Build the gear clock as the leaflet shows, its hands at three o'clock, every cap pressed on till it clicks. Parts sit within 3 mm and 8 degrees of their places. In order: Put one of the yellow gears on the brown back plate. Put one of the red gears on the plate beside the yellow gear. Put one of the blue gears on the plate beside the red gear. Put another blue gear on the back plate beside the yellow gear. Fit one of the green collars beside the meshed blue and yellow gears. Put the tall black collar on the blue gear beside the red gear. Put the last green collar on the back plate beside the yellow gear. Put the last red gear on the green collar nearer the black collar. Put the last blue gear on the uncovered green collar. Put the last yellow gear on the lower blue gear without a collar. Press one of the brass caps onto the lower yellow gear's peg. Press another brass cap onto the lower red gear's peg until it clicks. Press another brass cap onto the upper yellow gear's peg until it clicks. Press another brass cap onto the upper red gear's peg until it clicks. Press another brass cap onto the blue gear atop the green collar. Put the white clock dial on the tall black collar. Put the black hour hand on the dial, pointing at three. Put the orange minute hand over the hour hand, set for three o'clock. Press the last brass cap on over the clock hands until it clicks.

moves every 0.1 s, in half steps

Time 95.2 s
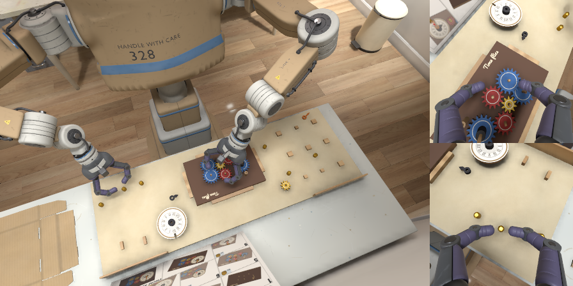C564 R419693308537587466431500427022t500481630i500519630e344606331 L500687316461586466421488560058t500538638i500463639e562602377

L594480489504486491500t500498498i500505492
L600490488504486491500t500495493i500510492
L600494488504486491500t500495493i500505493
L600500488504486491500t500492494i500503497
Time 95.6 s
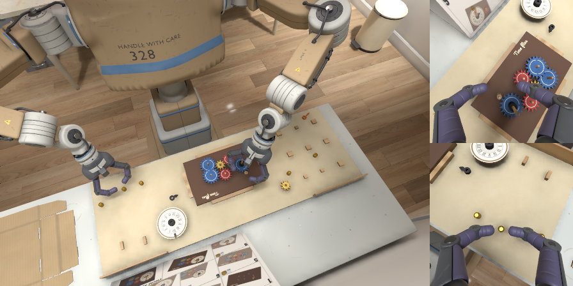C564 R419693308537587466431500427022t500481630i500519630e344606331 L521685313470589464415492552046t500533632i500471632e567599382

L600506488504486491500t500495499i500502499
L600510488504484491500t500502505i500506498
L596512489504486491500t500506505i500502500
L592518490504486491500t500500498
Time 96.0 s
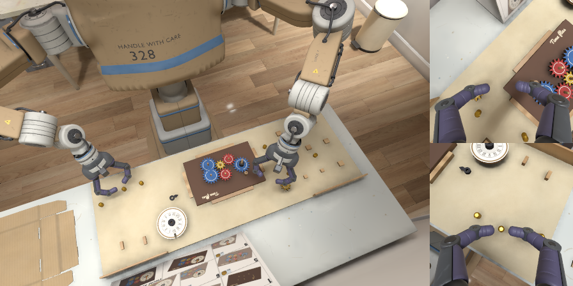C564 R419693308536587466431500427022t500481630i500519630e344606331 L542687310479591465409496542042t500533635i500474630e570599384

L578522491502488491500t500496495
L557524495502490493500
L536524496501492496500
L518514499t500499500
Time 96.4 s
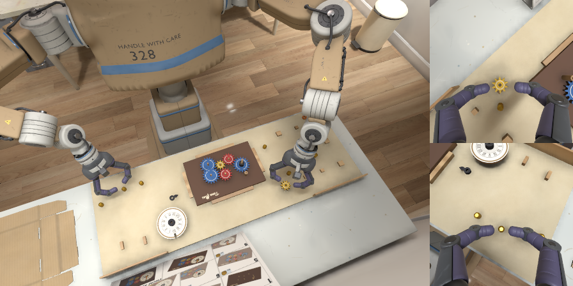C564 R419693308536587466431500427022t500481630i500519630e344606331 L555693308486593465407499535039t500529630i500473631e570603383

L504504501499498498500t500499500
hold
hold
hold
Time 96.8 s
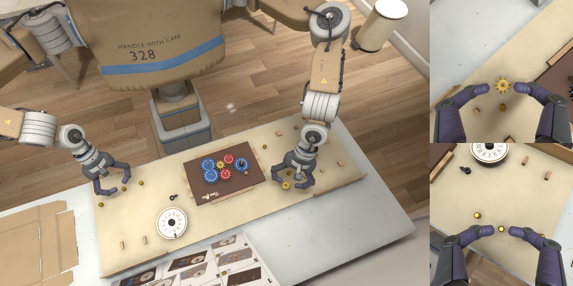C564 R419693308536587466431500427022t500481630i500519630e344606331 L556693308487593465406500535039t500528630i500473631e569603383

hold
L499508504
L497520505
L499526504
L499524504
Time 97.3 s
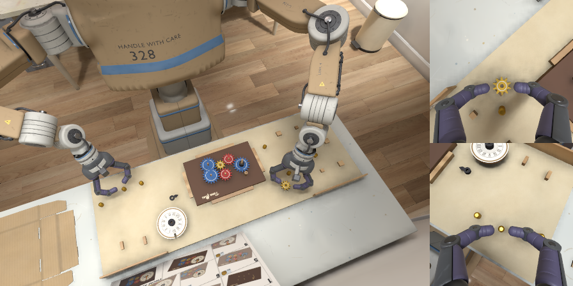C564 R419693308536587466431500427022t500481630i500519630e344606331 L555697308487593465406500535039t500528630i500473631e569605383

L501516504
L501508504t500495500i500505500
L501504502
L499502502i500505500
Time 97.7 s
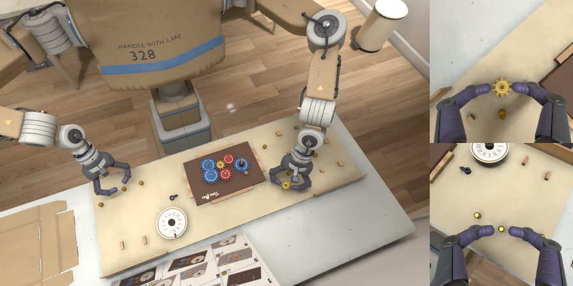C564 R419693308536587466431500427022t500481630i500519630e344606331 L555700308487593465406500535032t500525630i500476631e569607382

Lt500497500i500505500
Li500505500
Lt500501499i500502499
Lt500498498i500507496
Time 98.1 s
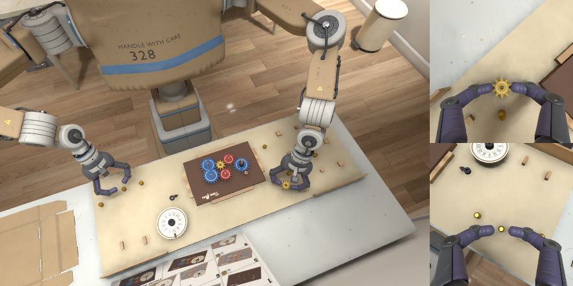C564 R419693308536587466431500427022t500481630i500519630e344606331 L555700308487593465406500535028t500524630i500479631e569607382

Lt500494497i500511494
Lt500493497i500511495
Lt500491497i500513495
Lt500491496
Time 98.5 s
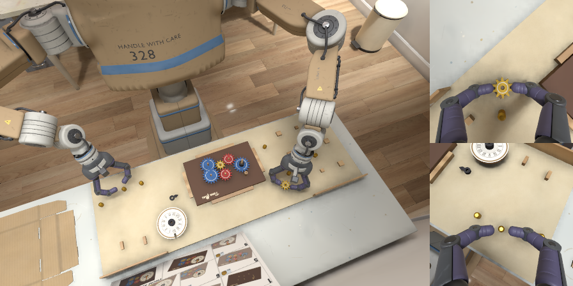C564 R419693308536587466431500427022t500481630i500519630e344606331 L555700308487593465406500535028t500524630i500480630e569608382

L501494502t500490496
L497474503500498500500i500514494
L488454508500492500500t500491496
L462440514500482500500
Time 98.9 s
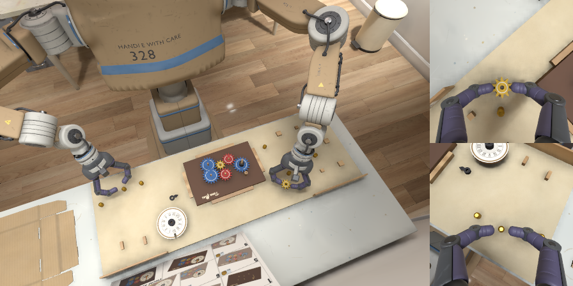C564 R419693308536587466431500427022t500481630i500519630e344606331 L555697308487593465406500534027t500523630i500479631e569605383

L433438522501474502500
L412448528501470502500
L401460531501468502500
L395470532501468502500e456476466
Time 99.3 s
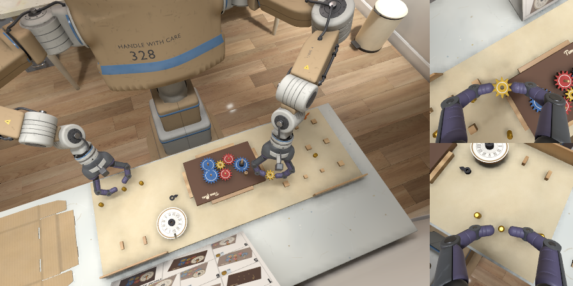C564 R419693308536587466431500427022t500481630i500519630e344606331 L538685314494593462401499512027t500523630i500479631e568598383

L391476533501466504500
L391484535501466504500
L390490536501466502500
L391500535501468502500
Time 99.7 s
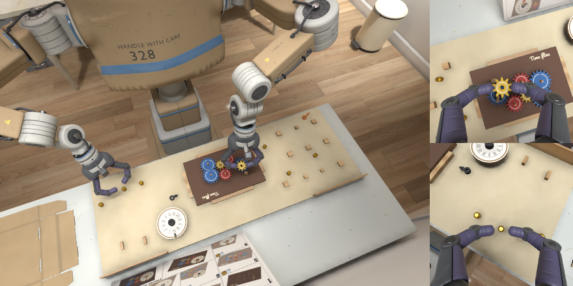C564 R419693308536587466431500427022t500481630i500519630e344606331 L515682320502592462401497488027t500523630i500479631e554594374

L391508533501468502500
L399520531501468502500
L415532529499470502500e393512471
L447542520499478502500e419512483
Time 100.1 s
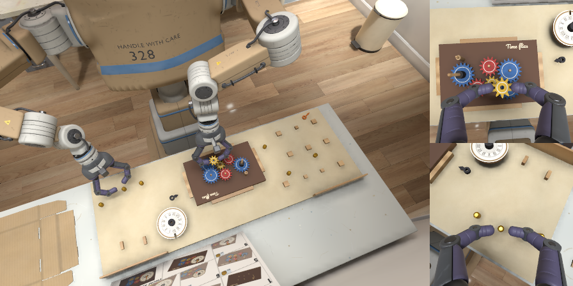C564 R419693308536587466431500427022t500481630i500519630e344606331 L494687327509592463406496466027t500523630i500479631e532597365

L478540510498488501500e456520491
L497526505
L503508503500498500500
hold
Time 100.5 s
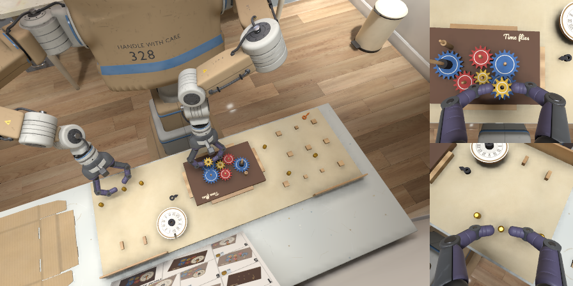C564 R419693308536587466431500427022t500481630i500519630e344606331 L491693327511592463408495461027t500523630i500479631e527599364

hold
R501510502 L499498502500508500500
R501520502498502501500 L497502503499514498500
R500524500 L499504502499512498500
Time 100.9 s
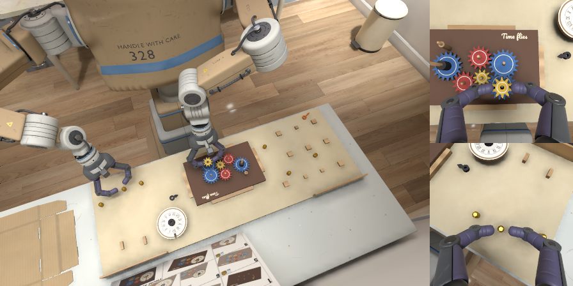C564 R419695308536587465431500428022t500481630i500519630e344608331 L490693327510592463406496465027t500523630i500479631e527599364

R501524502t500506500i500495500 L501506502
R503518503 L502510501
R502510501 L501514502
R501504502t500503500i500495500 L501514504
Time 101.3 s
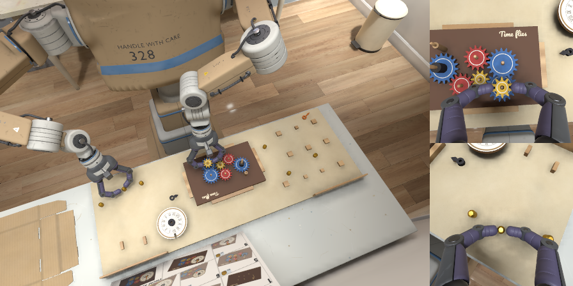C564 R419700308536586465431500428012t500486630i500515630e345610330 L490696327510592462406497467027t500523630i500479631e527601364

Rt500502500i500495500 L501510504
R501496504t500503500i500495500 L501504502
Rt500499499i500499499
Rt500502498i500495497
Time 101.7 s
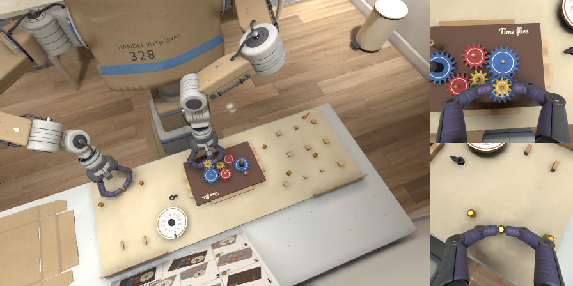C564 R419700308536586465431500428008t500487631i500512631e345611330 L490697327510592463406497467027t500523630i500479631e527602364

hold
Rt500504498i500494498
Rt500505497i500494497
Rt500504498
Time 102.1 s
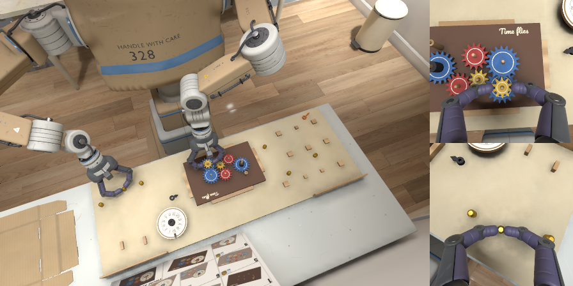C564 R419700308536586465431500428008t500487630i500511630e345611330 L490697327510592463406497467027t500523630i500479631e527602364

Ri500494497
hold
hold
R505478503 Lt500496498i500508496
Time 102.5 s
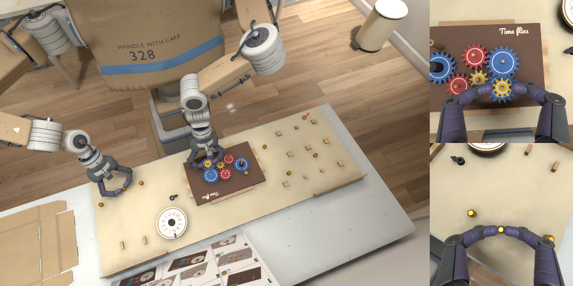C564 R419700308536586465431500428008t500487630i500511630e345611330 L490697327510592463406496467027t500523630i500479631e527602364

R512458505 L501496504t500501500i500501500
R534450512500498500500 Lt500502500i500498500
R560452517 L501492502t500505500i500495500
R582458519 L501476502t500506500i500492500
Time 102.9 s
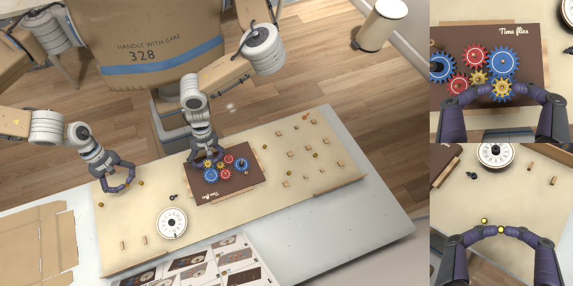C564 R426691309537586465432500427008t500487630i500511630e351605326 L490697327510592462406496467031t500526630i500478631e527602364

R593466523500498500500e615464450 L507460504t500503500
R600474527e626464462 L533462514499506498500i500497500
R598480527500498500500 L561474525497514497500t500499500
R601482529500498500500 L584488533495520497500
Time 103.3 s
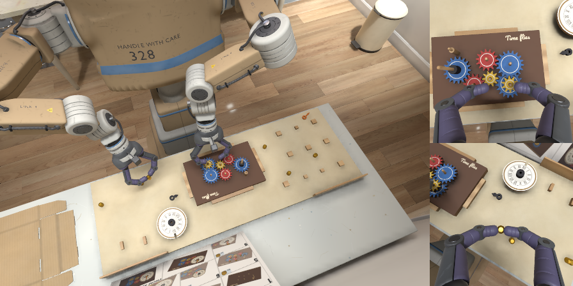C564 R445686314537586466432500426008t500487630i500511630e376598318 L496690330509592461404497472040t500529630i500472631e534596365

R603486528500498500500 L595496537493524498500t500493500i500506499
R600490527498498501500 L597502538493524498500t500494500
R598494527498496501500 L597502536495522497500
R597496528 L597504536495522497500t500498500i500505500
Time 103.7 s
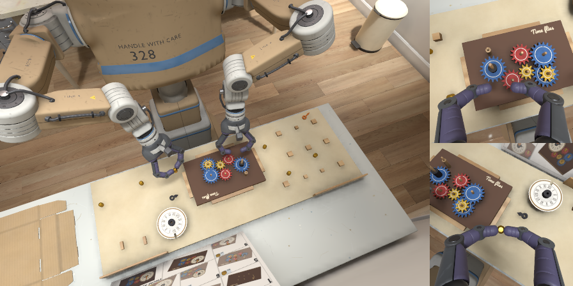C564 R467685319537586466434499425008t500487630i500511630e400597319 L516690337503590456401498489029t500523630i500477630e557596375

R598498527 L597506536493524498500
R598502527499498498500 L588506536493522498500t500498500
R596506526t500505497i500492496e582514534 L579506533493520498500t500501500
R587512524499496498500t500506497i500491495e576516536 L563506525496516499500t500498498i500506497e567534602
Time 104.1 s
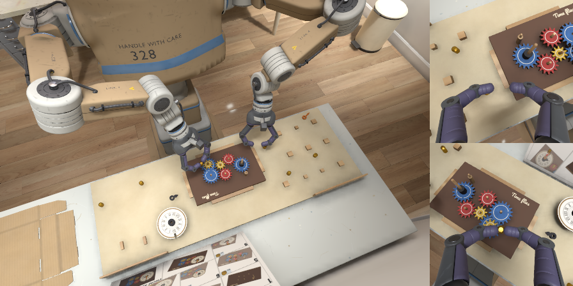C564 R488686324538586467435499424008t500487630i500511630e420599325 L536692343497587451400499504024t500521630i500480631e580601396

R576518521t500507496i500490494 L546506517496512499500t500500499i500502499e546528577
R553522513t500508495i500488493 L523502508t500498500i500499500e523516539
R531524508t500509495i500487492 Le510510514
R511514503
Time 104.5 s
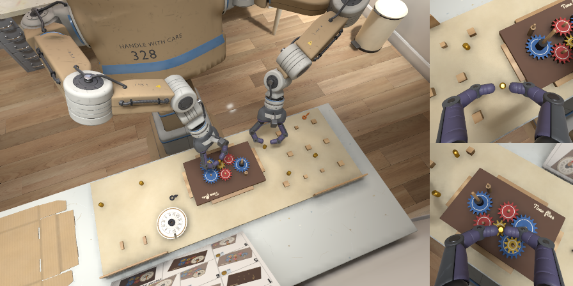C564 R501690328538586467436499423007t500487630i500511630e431603331 L542693346495586450400500510022t500520629i500482630e586605407

R501504502t500507496i500489494
R498498501t500505497i500493496
Rt500504498i500494497
hold
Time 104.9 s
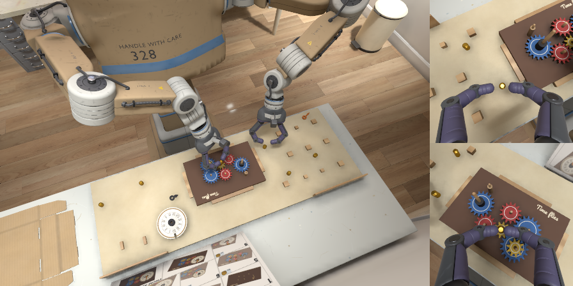C564 R502691328539586467436499423007t500487631i500511630e431604332 L542693346495586450400500509023t500520630i500481630e586605407

hold
R494498502t500504497 L496496501
R492498500 L494496500
hold
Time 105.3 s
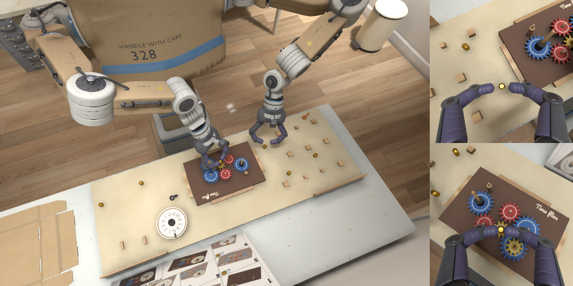C564 R501691328539586467436500423007t500487630i500511630e431604331 L542693345495586450400500510023t500520630i500481630e586605407

hold
hold
R499498502501500502500 L499508502
R499500502501498504500 L499520502502502499500
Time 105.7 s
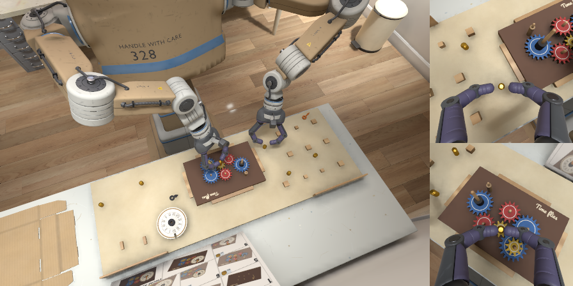C564 R501692328538587467436499423008t500487630i500511630e431604332 L542695346495587450400500510023t500520630i500481630e586605407

R498502501 L501526502
R498506501501500502500 L499522502500500500500t500496500i500504500
R496508501 L499516502
R497508503 L498510501t500496500i500504500
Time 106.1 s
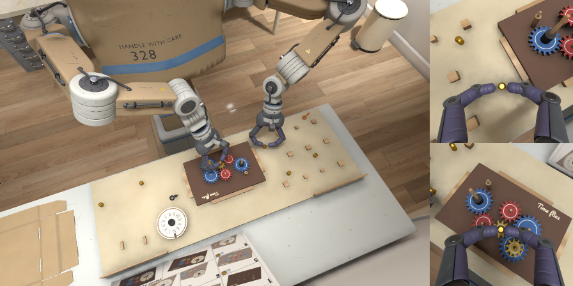C564 R501693327537587468436498423008t500487630i500511630e432605332 L542700346495587451400500510016t500516630i500484630e586609406

Lt500497500i500504500
L496500501t500497500i500504500
Li500504500
Lt500497500i500505500
Lt500497500i500502500
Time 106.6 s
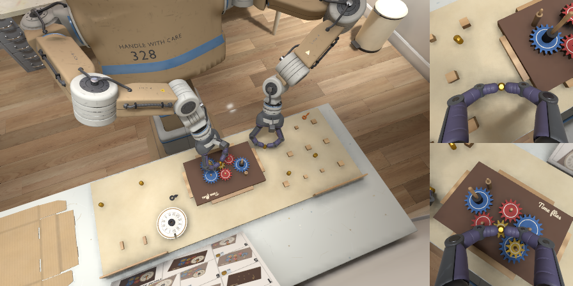C564 R501694328537587468436499423008t500487630i500511630e432606332 L542700345495587451401500510009t500513630i500488631e586610406

Lt500499499i500503498
Lt500499498i500504497
Li500505497
Lt500497499i500505498
Lt500496499i500506498
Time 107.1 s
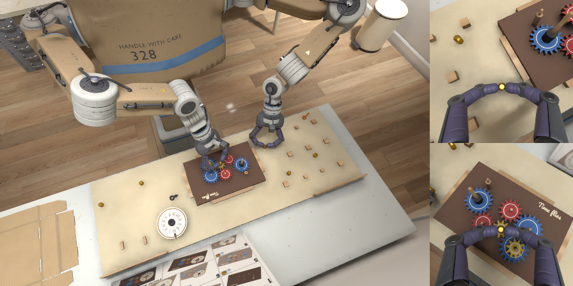C564 R501694328537587468436499423008t500487630i500511630e432606332 L542700345495587451400500510008t500513629i500488630e586610406

hold
hold
R498504501
R498512501 Lt500496498i500507497
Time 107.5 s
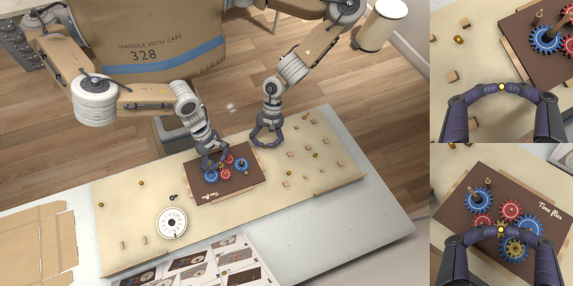C564 R501695327537587468436499423008t500487630i500511630e432606332 L542700345495587451401500510008t500513630i500488630e586610406

R498514501 Li500506497
R496514501i500493497 Li500507496
R496514501t500505498i500492496 Li500506497
R496510501i500490496
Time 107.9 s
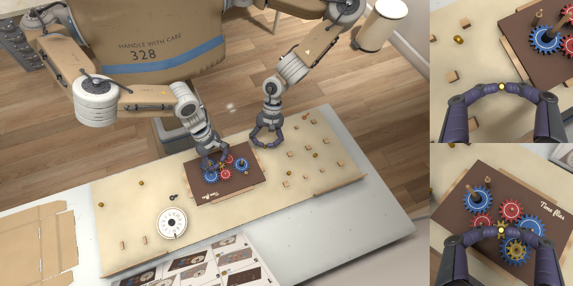C564 R501696327537587468436499423008t500487629i500512629e432607332 L542700346495587451401500510008t500513630i500488631e586610406

R496500501t500506498i500489495
R496490501t500507498i500488495 Li500507497
R496488501t500508496i500487493 Lt500495497i500508495
Rt500507497i500489494 Lt500494497i500509495
